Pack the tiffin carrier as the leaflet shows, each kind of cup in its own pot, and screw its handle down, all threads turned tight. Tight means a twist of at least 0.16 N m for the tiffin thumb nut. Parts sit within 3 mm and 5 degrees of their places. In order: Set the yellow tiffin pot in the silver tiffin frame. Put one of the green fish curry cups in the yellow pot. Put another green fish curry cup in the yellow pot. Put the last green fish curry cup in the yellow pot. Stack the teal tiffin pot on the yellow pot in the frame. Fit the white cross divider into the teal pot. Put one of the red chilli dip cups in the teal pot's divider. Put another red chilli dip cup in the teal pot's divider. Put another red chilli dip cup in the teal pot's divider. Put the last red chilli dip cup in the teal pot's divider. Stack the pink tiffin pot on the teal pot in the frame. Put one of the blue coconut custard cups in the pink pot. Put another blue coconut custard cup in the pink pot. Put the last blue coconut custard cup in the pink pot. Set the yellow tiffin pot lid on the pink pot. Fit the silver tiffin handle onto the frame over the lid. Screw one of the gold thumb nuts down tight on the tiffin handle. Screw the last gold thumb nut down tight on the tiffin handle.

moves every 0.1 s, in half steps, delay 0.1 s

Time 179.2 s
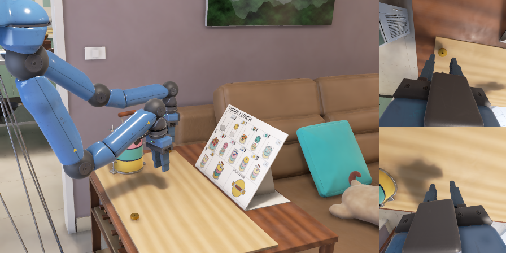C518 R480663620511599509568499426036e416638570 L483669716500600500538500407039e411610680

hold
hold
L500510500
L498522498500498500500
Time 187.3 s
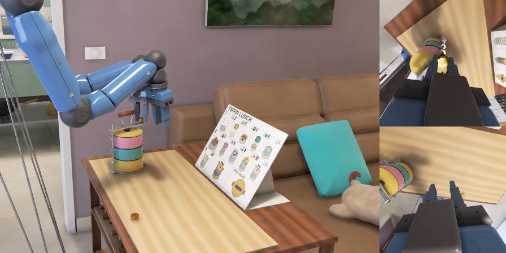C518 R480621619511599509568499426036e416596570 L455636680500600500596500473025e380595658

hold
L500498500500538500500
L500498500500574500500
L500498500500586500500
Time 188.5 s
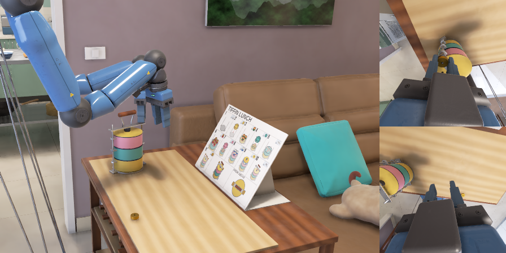C518 R480621620511599509568499426036e416596570 L455636680500600500504500400032e380595658

L500500500500420500500
L500498500500402500500
L500498500500398500500
L498500500500400500500
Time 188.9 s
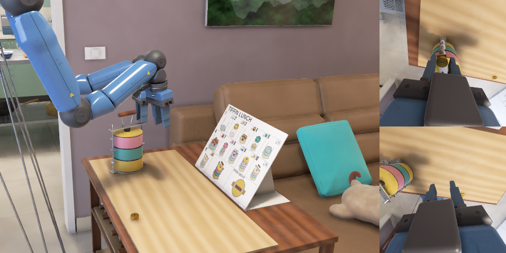C518 R480621619511599509568499426036e416596570 L455636680500600500562500422032e381595658

L498500500500400500500
L500500500500398500500
L500498500500406500486
L500498500500442498500
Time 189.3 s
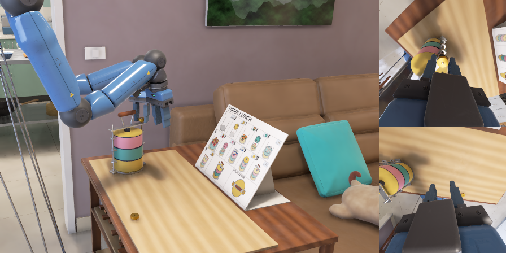C518 R480621619511599509568499426036e416596570 L455636680500600500599500484032e381595658

L500500500500488498500
L500500500500540500500
L500500500500582500500
L500500500500598500500
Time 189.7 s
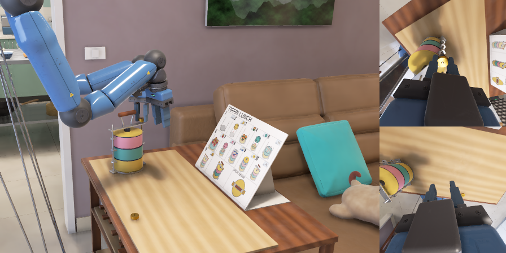C518 R480621619511599509568499426036e416596570 L455636680501600500593500462025e380595658

L500500500500600500504
L500500500500602500500
L500500500500602500500
L500500500500602500500
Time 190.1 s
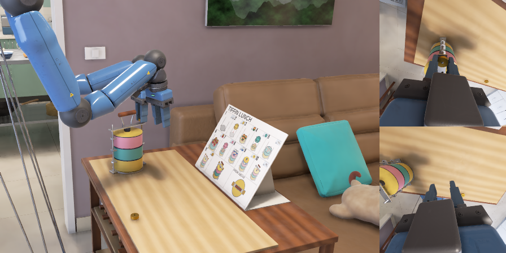C518 R480621619511599509568499426036e416596570 L455636680500600500532500405025e380595658

L500500500502594500510
L500500500502558500507
L500500498500512500500
L500500498500460500500
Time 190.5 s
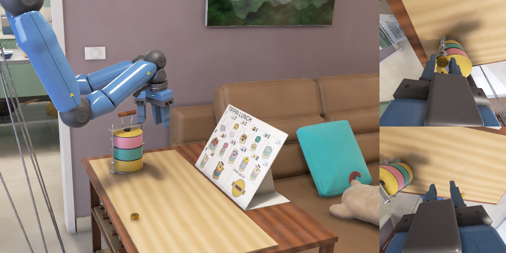C518 R480621619511599509568499426036e416596570 L455636680500600500503500400035e380595658

L500498500500418500500
L498498500500402500500
L498500500500400500500
L500500500500398500500
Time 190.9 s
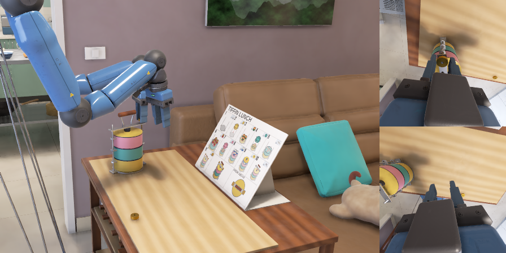C518 R480621619511599509568499426036e416596570 L455636680500600500562500421032e380595658

L500500500500398500500
L500500500500398500500
L500500500500406500486
L500498500500442498500
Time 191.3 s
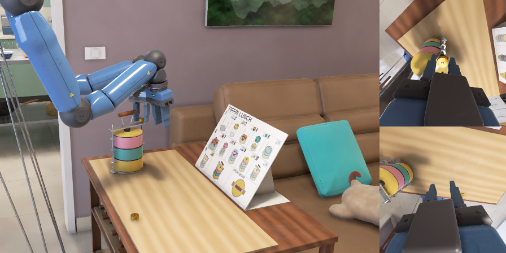C518 R480621619511599509568499426036e416596570 L455636680500600500599500485032e381595658

L500498500500488498500
L498500500500540500500
L498500500500582500500
L500500500500598500500
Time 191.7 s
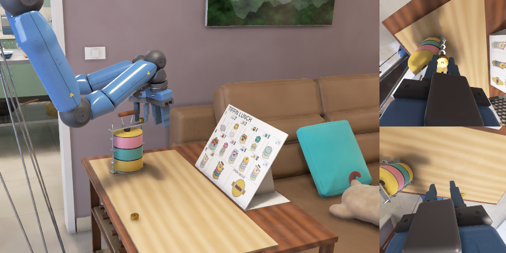C518 R480621619511599509568499426036e416596570 L455636680501600500589499454027e380596658

L500500500500600502500
L500500500500602502500
L500500500500602500500
L500500500500600500500
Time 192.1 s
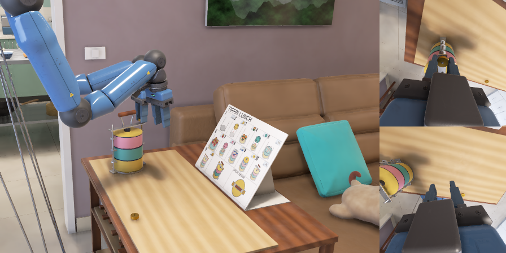C518 R480621619511599509568499426036e416596570 L455636680500600500541500409027e380595658

L500500500500594500510
L500500500500558500505
L500500498500514500500
L500500498500460500500
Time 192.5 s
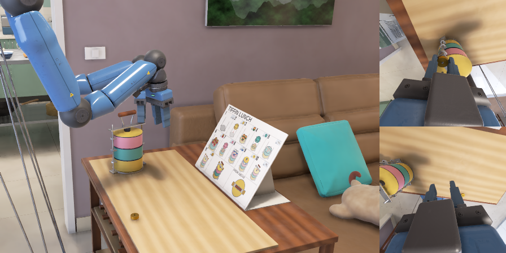C518 R480621619511599509568499426036e416596570 L455636680500600500499500400032e380595658

L500498500500418500500
L500498500500402500500
L500500500500400500500
L500500500500400500500
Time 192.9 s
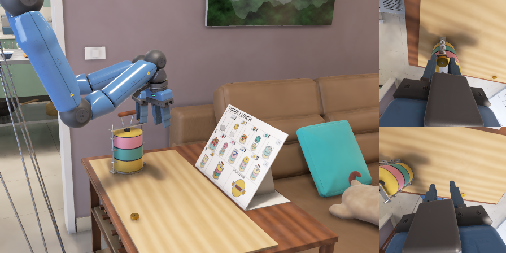C518 R480621619511599509568499426036e416596570 L455636680500600500562500421032e380595658

L500498500500398500500
L500498500500398500500
L500500500500406500500
L498500500500442500500
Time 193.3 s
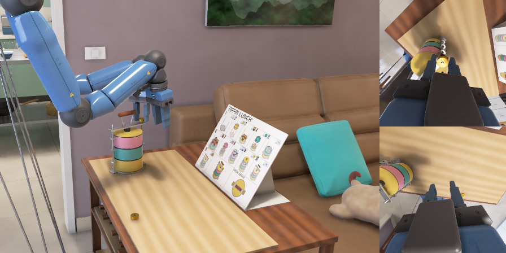C518 R480621619511599509568499426036e416596570 L455636680500600500599500490032e381595658

L498500500500480500500
hold
hold
L500498500500502500487
L500498500500508498500
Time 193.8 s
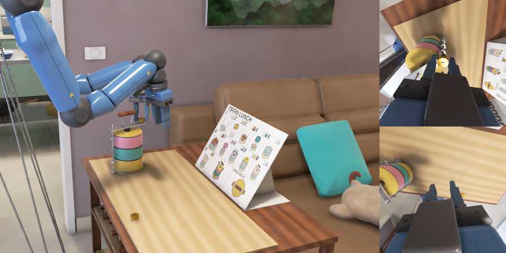C518 R480621619511599509568499426036e416596570 L455636680500600500600500493032e380595658

L500500500500544498500
L500500500500582500500
L500500500500596500500
L500500500500600500500
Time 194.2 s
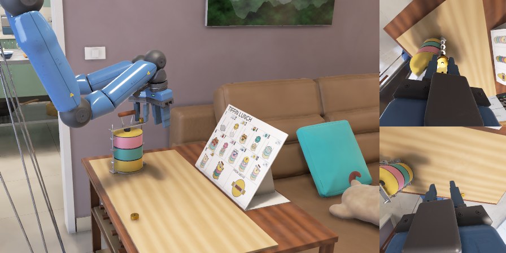C518 R480621619511599509568499426036e416596570 L455636680501600500584499446027e380595658

L500500500502602500500
L500500500502602500500
L500500500500602500500
L500500500500594500510
